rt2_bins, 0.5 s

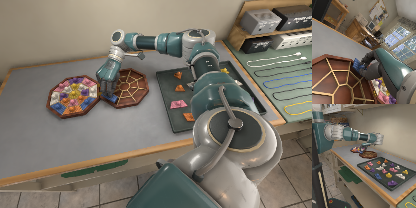R 505 -184 854, -8 39 -92, -40 83 39, 8, tips 15 36 123, 24 60 125, 5 59 125, -10 43 56, -22 41 51. Base. Head -46 57. Camera 102 -55 1343, 37 -39 -84, -72 -69 0

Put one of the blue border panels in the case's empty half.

0 129 125 119 130 128 129 255 127 128 128 128 128 128 128 128 127 128 128 128 128 128 128 128 128 128 128 128
